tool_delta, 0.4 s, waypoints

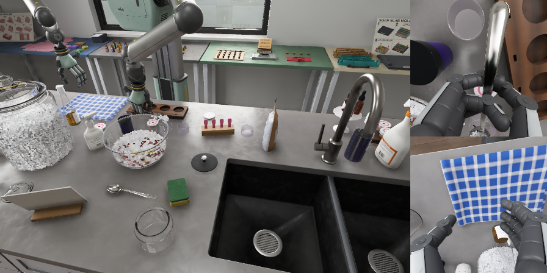R -707 540 1182, 0 100 0, 97 0 -26, 78, tips 0 -50 145, 23 46 147, 0 46 147, -23 47 147. L -318 635 992, -6 100 5, 55 0 83, 0, tips 0 24 139, 23 24 114, 0 22 79, -23 27 108. Base. Camera 1597, -2 62 79, 100 3 0

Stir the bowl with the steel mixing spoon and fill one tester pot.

R501500500500500500501t500500500i500500500m500500500r500500500 L501500501501500500500t500500500i500504492m500497513r500504491 B500500500
